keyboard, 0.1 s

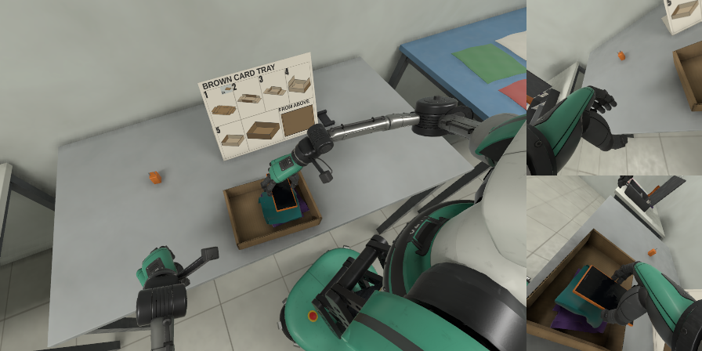R 33 702 371, 0 100 0, -97 0 -26, 62, tips 15 10 125, 23 88 126, 6 87 125, -10 43 56, -22 42 51. L -234 621 110, 1 100 -1, 69 -1 -73, 60, tips 15 -9 124, 21 -84 125, 4 -84 125, -13 -85 122, -28 -87 109. Base. Camera 1601, -3 86 51, 100 4 0

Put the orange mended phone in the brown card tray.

R> a13 r1 s5 x15
